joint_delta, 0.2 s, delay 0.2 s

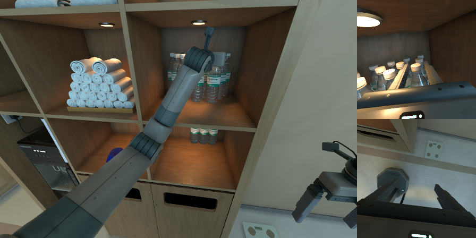R joints -21 114 20 138 -77 72 -125, 383 -385 1074, 0 0 -100, 0 -100 0, 128. L joints 76 -9 -27 82 7 -64 22, 853 -104 1461, 93 -38 0, -38 -93 0, 53. Torso joints 756. Base. Head 6 29. Camera 146 6 1508, 87 9 -48, 10 -99 0

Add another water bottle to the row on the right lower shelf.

R500500500500500500500500 L507499501499502494499471 B500500500
